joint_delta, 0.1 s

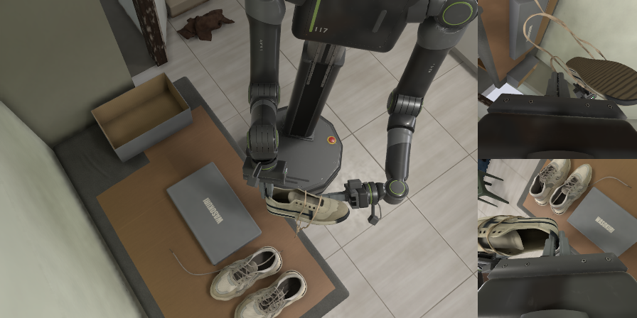R joints 25 -6 106 4 -108 13, 559 -127 326, 36 18 -92, -3 -98 -21, 7. L joints 11 3 78 84 -73 35, 516 43 254, 25 -96 -15, 57 2 82, 1. Torso joints 923. Camera 902 -156 1381, -38 -6 -92, -19 98 2

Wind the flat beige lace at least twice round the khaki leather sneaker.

R499502502506500503493 L592522391488496489499
